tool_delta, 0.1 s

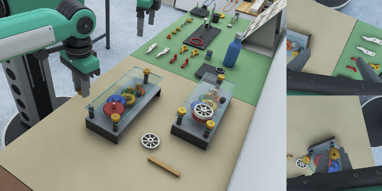R -136 442 518, -2 100 0, -72 -1 69, 24. L 45 403 871, 1 100 -1, 36 1 93, 110. Base. Camera 605, 6 65 75, 100 -9 0

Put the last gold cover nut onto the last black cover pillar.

R482490507501499491476 L500500500 B500500500
